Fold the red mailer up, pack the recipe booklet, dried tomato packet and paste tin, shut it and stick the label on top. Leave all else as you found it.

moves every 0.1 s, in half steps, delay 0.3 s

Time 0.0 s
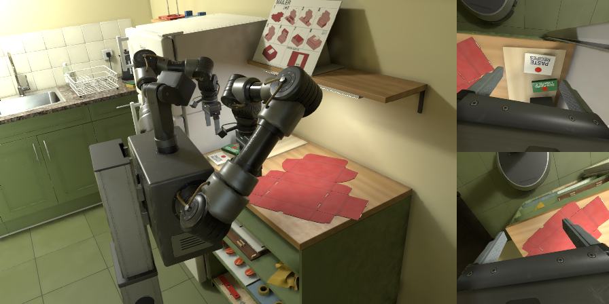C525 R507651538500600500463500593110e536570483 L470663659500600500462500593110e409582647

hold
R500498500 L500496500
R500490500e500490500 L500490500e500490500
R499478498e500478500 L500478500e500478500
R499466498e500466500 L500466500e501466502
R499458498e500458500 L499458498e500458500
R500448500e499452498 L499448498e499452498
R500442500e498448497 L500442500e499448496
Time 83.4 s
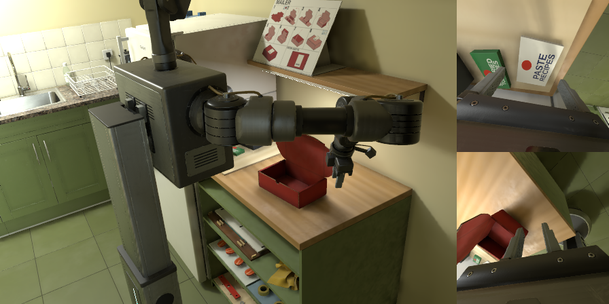C525 R577667533498596528500528404035e588583456 L473695669488597523411500454104e438587665

hold
hold
L497500500
hold
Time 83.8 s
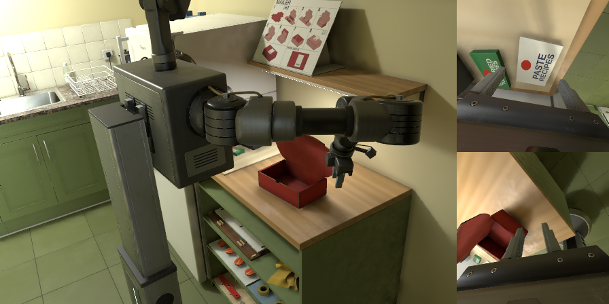C525 R577667533498596528500528404035e588583456 L474695669488597523411500454104e438587665

hold
hold
hold
L497520502500498500500
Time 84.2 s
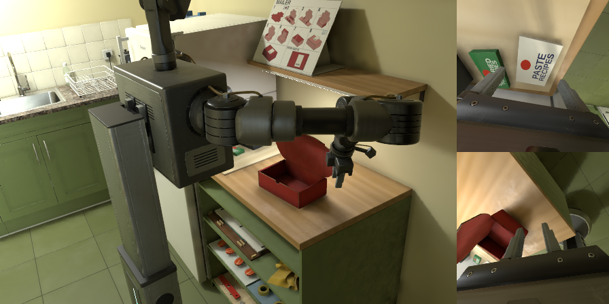C525 R577667533498596528500528404035e588583456 L473695669488597523411500454104e438587665

L495540504
L494548502500498500500
L498542501
L500528500
L499518498
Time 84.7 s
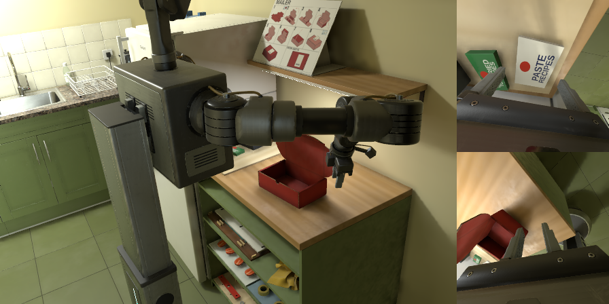C525 R577667533498596528500528404035e588583456 L473699669488597522412499453104e439591664

L499508498
hold
hold
L500500500500500500468
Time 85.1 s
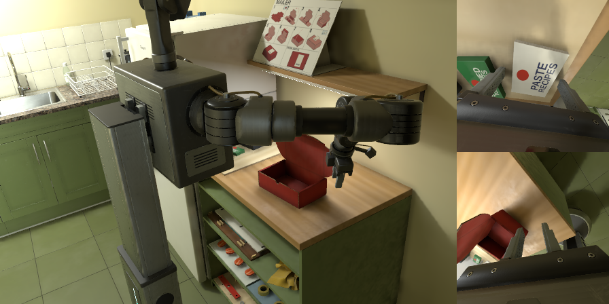C525 R577667533498596528500528404035e588583456 L472705669488597522412499453104e440593664

hold
hold
L500500500
hold
hold
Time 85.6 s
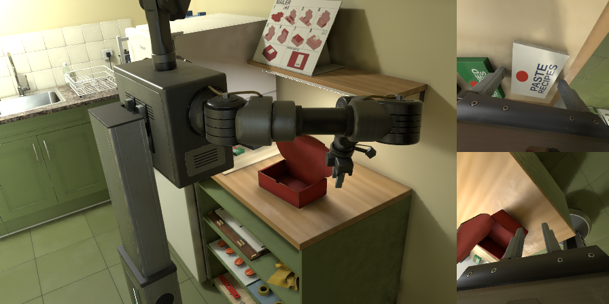C525 R577667533498596528500528404035e588583456 L472705669488597522412500453091e440594664

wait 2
L500500500500500500490
hold
L500498500
L500492500
L500482500
L500466500
L500456500
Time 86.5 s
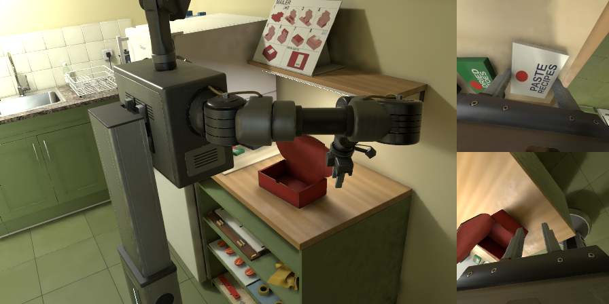C525 R577667533498596528500528404035e588583456 L472704669488597522412500453079e440593664

L499464498
hold
hold
L501500502
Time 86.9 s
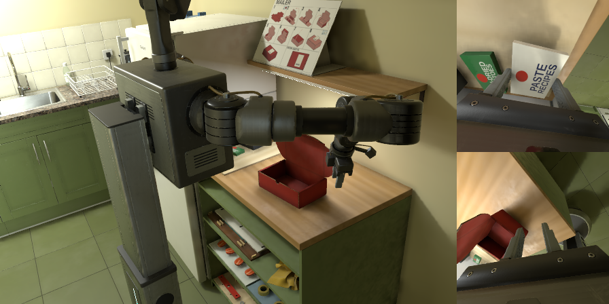C525 R577667533498596528500528404035e588583456 L473698669488597522412500453079e438589665

hold
L511476492500508500500
L526434475500524500500
L548412454502538499500
